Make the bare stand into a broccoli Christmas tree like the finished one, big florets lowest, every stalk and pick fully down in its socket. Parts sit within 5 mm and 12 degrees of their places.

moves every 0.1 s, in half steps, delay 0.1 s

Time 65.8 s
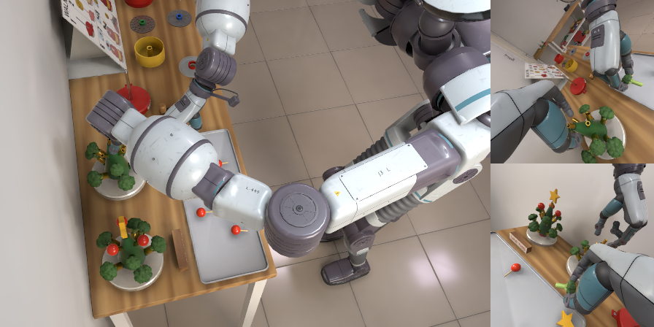C557 R478787450500600491411496455015t522532653i523581655m509556579e520701576 L440768436477597493502493400024t521473653i522411655m509446593e540708349

R424472512515554506500e463482437 L600542437507484477500e560514412
R429476510514554504500e462486430 L604554433507484477500e567526411
R432478508514554504500e460486423 L606560433507484479500e572528415
R439480505514554502500e461486417 L607570436508486480500e577534419
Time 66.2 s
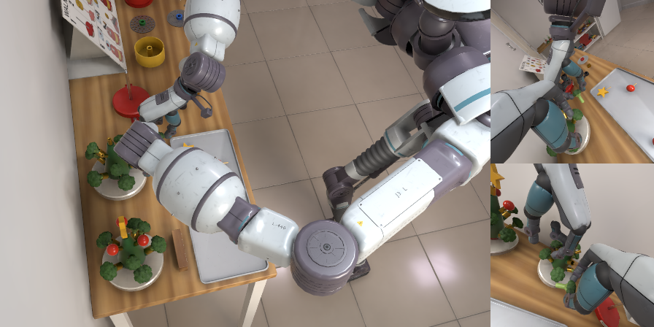C557 R461781453494600501401494492015t522532653i523581655m509556579e514698564 L461776424493600495513496401024t521473653i522411655m509446593e552710331

R445480501515554500500e461488410 L602572441508488482500e577536428
R456484497516554498500e465492407 L591576447507488483500e570536440
R464490494516550498500e468498409 L578574459505490487500e560534455
R475494492514544497500e475502418 L560562471504494491500e545528469
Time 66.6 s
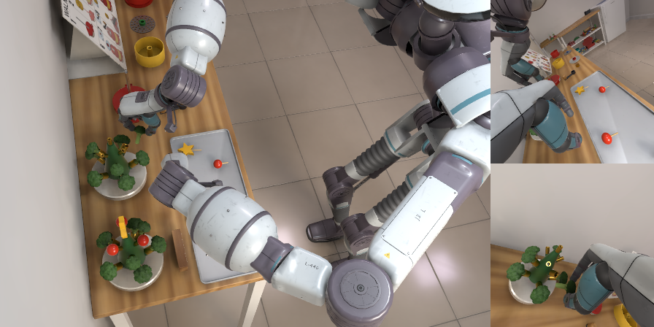C557 R450777454497599511405493529015t522532653i523581655m509556579e507696548 L482790412506600500523499403024t521473653i522411655m509446593e568717316

R483500493510536498500e482504430 L540546482503496493500e530520480
R492504494508528497500 L521528491
R495504496507520499500
R498502495504512500500
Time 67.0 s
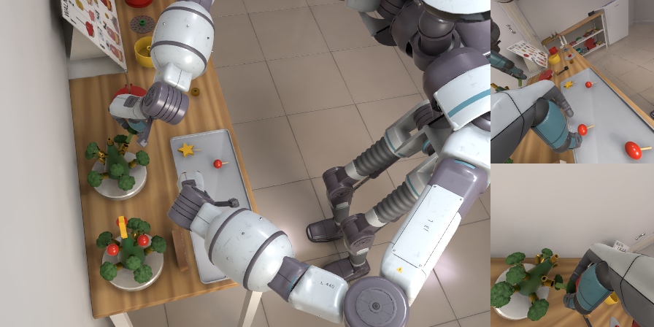C557 R446777453502598518416492553015t522532653i523580655m509556579e503697535 L492801408511599503526500403024t521473653i522411655m509446593e575722312

hold
hold
hold
hold
R500504500 L504518502
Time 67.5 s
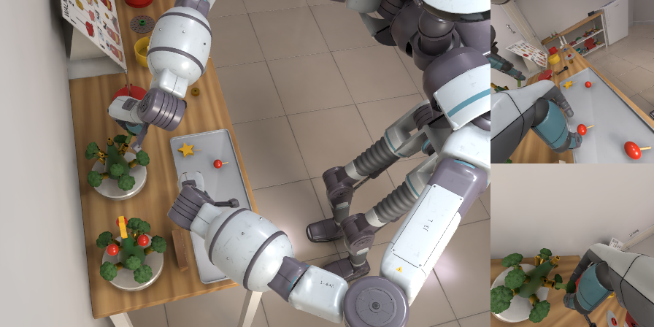C557 R446777453503598520419491558015t522532653i523580655m509556579e502697531 L492800408511599503526500403024t521473653i522411655m509446593e575722312

R499508497501500498500 L506536502
R497510497 L507546503
R496506494 L504538502t500499500i500502500
R494506493 L504532502t500495500i501506500
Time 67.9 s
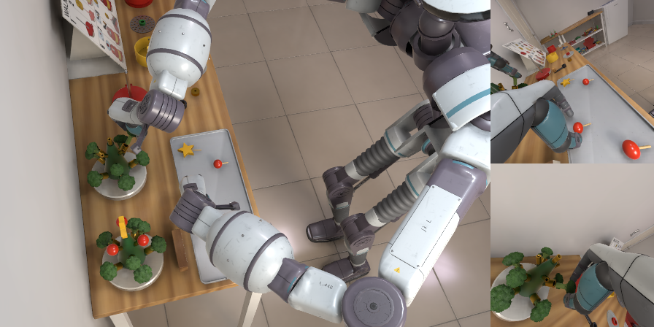C557 R446778453504598520419491558015t522532653i523580655m509556579e502698530 L493806408511599503526500403024t521473653i522411655m509446593e575725312

R494508493 L504526502e501506503
R494510493 L502518501t500495500i501506500
R494510493 L500510500t500496500i500505500
Lt500496500i500505500
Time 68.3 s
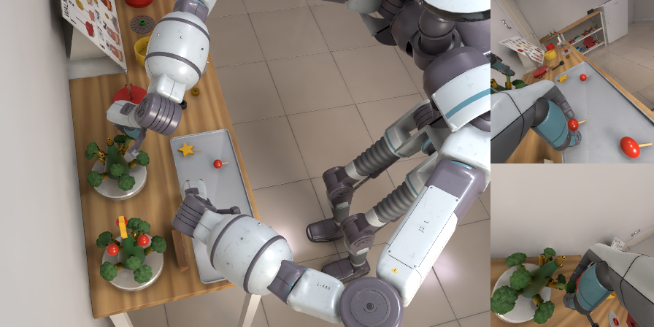C557 R444780451504598520419491558015t522532653i523580655m509556579e502699529 L494812408511599503526500403017t521468653i523417655m509446593e575727313

R498504499 Lt500496500i500505500
L501500498t500500499i500502500
R500500500 Lt500497499i501505499m500500499
Lt500493498i501508497m500500496
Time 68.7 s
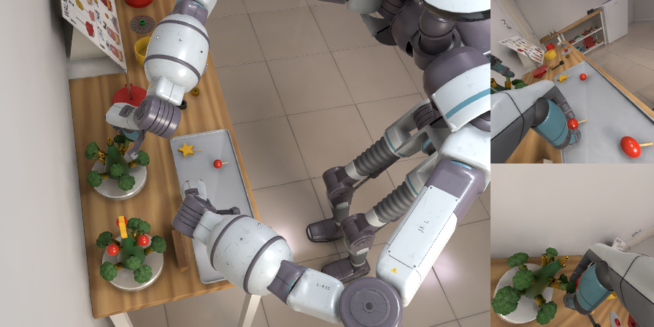C557 R444781451504598520419491558015t522533653i523581655m509556579e502699528 L494812408511599503526500403013t521466653i523420655m509446593e575727313

Lt501490498i502509497
Lm500500496
Lt501490498m500500496
Lm500500496
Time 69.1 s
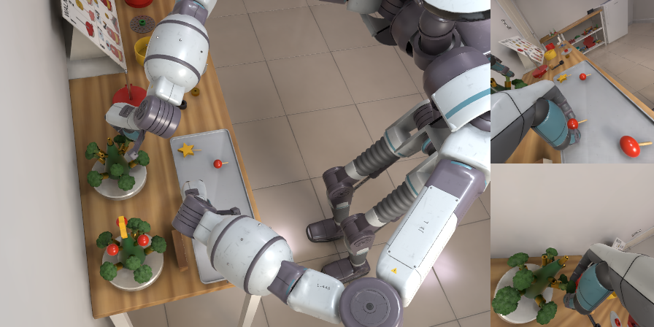C557 R444781451504598520419491558015t522533653i523581655m509556579e502699528 L494813408511599503526500403011t521465653i524423654m509446589e575727313

Lm500500496
R498502499 Li500507498m500500496
R497506497
R494510493t500506499i501493499 Lm500500496
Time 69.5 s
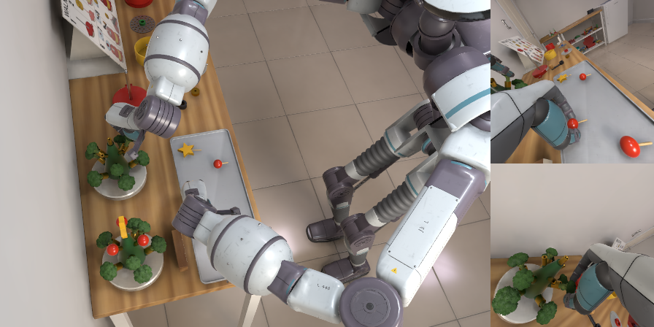C557 R444781450504598520419491558015t522532653i523581655m509556579e502700527 L494812408511599503526500403010t522465653i524423654m509446583e575727313

R494510493t500502500i500498500
R495506496t500499500i500500499
Ri500501500 L494490500m500499498
Rt500499500 L487480501
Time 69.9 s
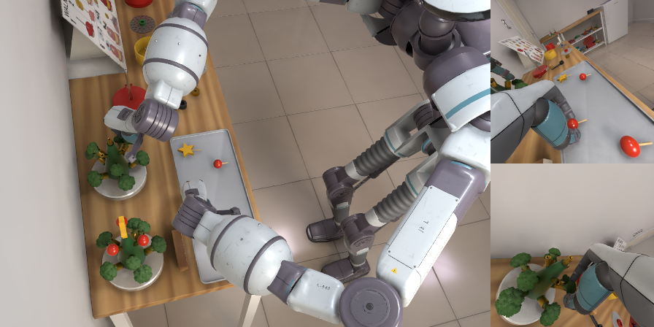C557 R443783449504598520419491558017t521531653i523581655m509556579e502701526 L494812408511599503526500403010t522465653i524423654m509446580e575727313

R500502500i500501500 L473468502
R500500500t501497500i500502500 L462462502
R500494500500496500500t501493500i499508500m500499504 L449452503500498504500e475478513
R502484501499490502500t500493500i499508500m500500507 L441446506499494508500e475472513
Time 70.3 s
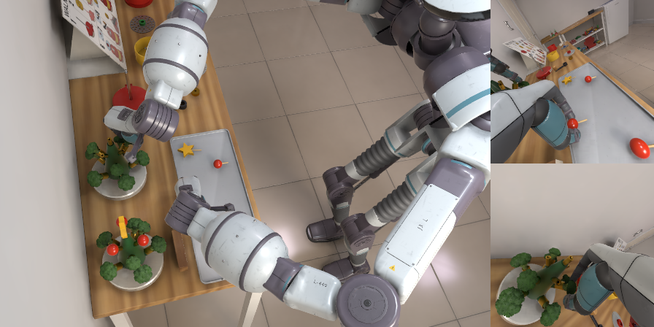C557 R443783449504598520419491558020t521530653i523583655m509556579e502701526 L489807408511599503526500403011t522465653i524423654m509445578e572725315

R503474503497482501500t499497500i499505500m500501509 L430436508497490512500e472468516
R503468508496476500500t500501500m500500508 L419430512498490514500e467466521
R506466511496466500500t500502500m499499506 L411426517498488516500
R510468513494456500500t500503500i500498500m499499505e518470572 L405424521496486520500
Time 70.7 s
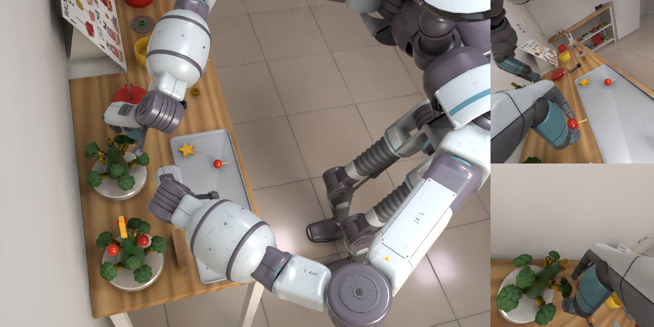C557 R443777450501598519411492545028t522525653i522591655m509555589e503696535 L471792410502600502532501405011t522465653i524423654m509445578e564717320

R518476514494448500500e525474586 L401426526495484524500
R526482515492444499500m500500502e530482590 L402432529493482523500
R536492513492442499500e535492594 L408440533492480525500
R546502510493442497500e536500591 L416452537491480527500
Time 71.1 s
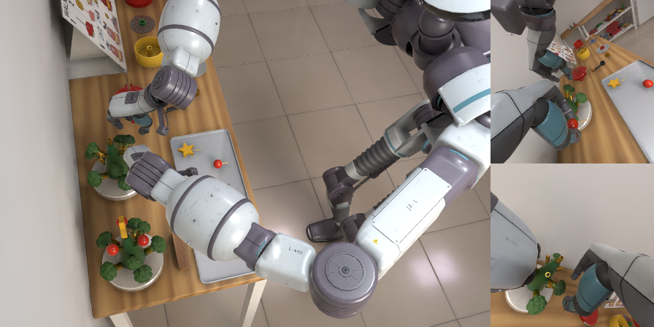C557 R446773452495599515401493515025t522527653i522589655m508554592e507692548 L453779414489599498541503409011t522465653i524423654m509445578e557711325

R552508504493442497500e538506587 L422460537491482527500
R558512502491442496500e540508581 L431470536489482526500
R563516500492444494500e539510573 L440478536490482524500
R568520498492444494500e538508565 L447486534490482524500
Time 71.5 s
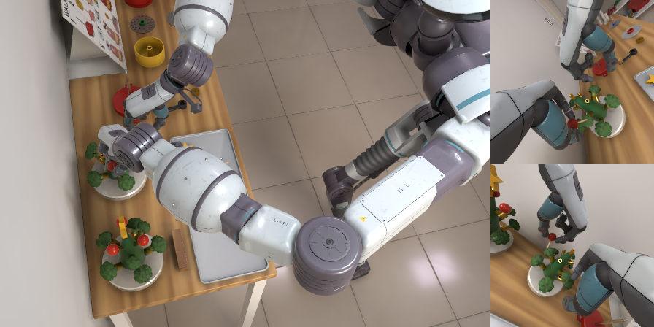C557 R456774453492599508404494474024t522527653i522589655m508554593e514693565 L435770421474596489553505415011t522465653i524423654m509445578e549704334

R571526495494442493500 L457496530489482521500
R571530495494442493500 L468506526489484521500
R570528492495442491500 L478504521490486520500
R573532491495442491500e518494525 L491512516492488514500
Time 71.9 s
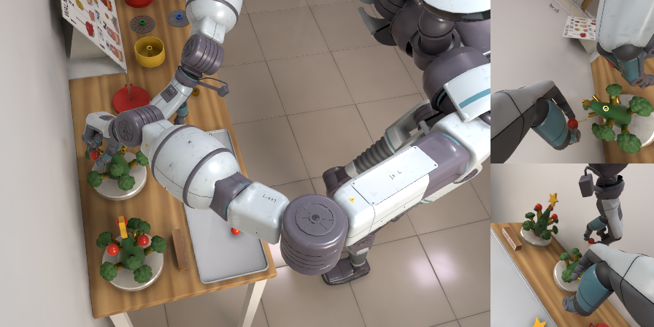C557 R471778452493600501422496437024t522527653i522589655m508554593e521694576 L425768427462590478562507422011t522465653i524423654m509444578e544701342

R571534490497442492500 L496508509494494508500
R569534490498442490500
R563534489498442490500 L500502500499500502500
R558536490498442490500
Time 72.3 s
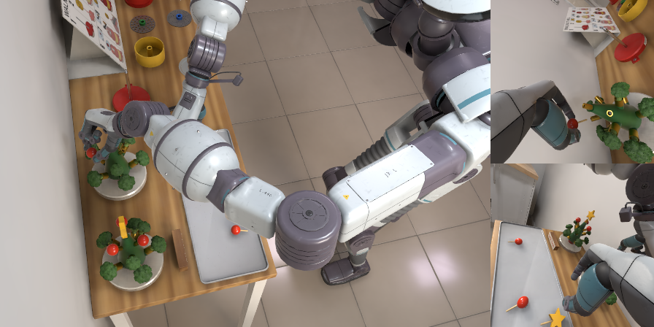C557 R486785450499600498454498411024t522527653i522589655m508554593e523693580 L424769429457586472565508425011t522465653i524423654m509444578e542702344

R551538491499444491500e489528485
R544536492501444492500e489552489
R538538496502446490500 L500500500
R533538499502446490500
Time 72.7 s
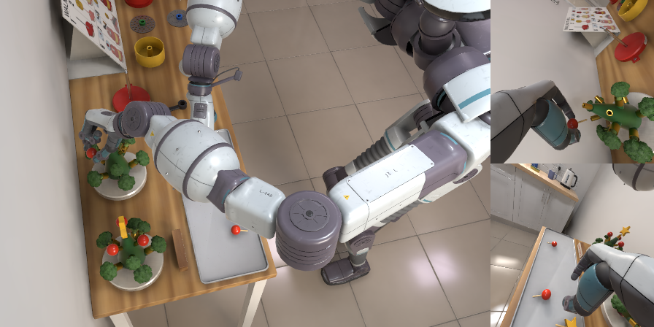C557 R497791448504600498493499400024t522527653i522589655m508554593e521697577 L423769429457586472565509425011t522465653i524423654m509444578e542702344

R521528496503452493500
R517524496502458494500 Lt502491498
R513520499502468494500e485522472
R508516501502476496500e488510478
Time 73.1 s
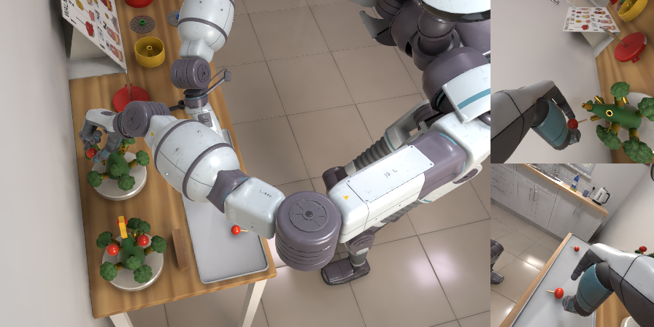C557 R503798448509600502531499405024t522527653i522589655m508554593e517708571 L424769429457586472565509425011t522465653i524423654m509444578e542703344

Re493506486
R502506501501496498500
hold
hold
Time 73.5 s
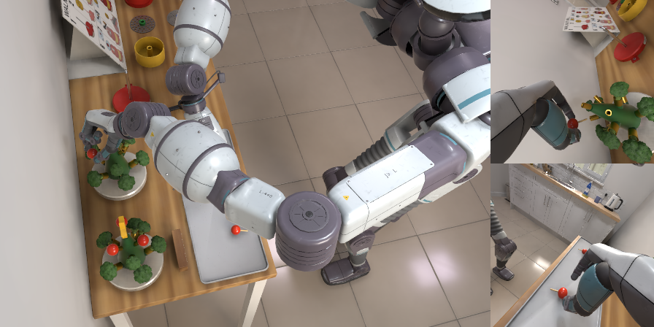C557 R504800449510599504538499408024t522527653i522589655m508554593e517709569 L424770429457586472565509425011t522465653i524423654m509444578e542703344

hold
R504518500502498501500 L499502502496502498500
R506534500502496501500 L501504503494504498500
R508544501e496516490 L500506504
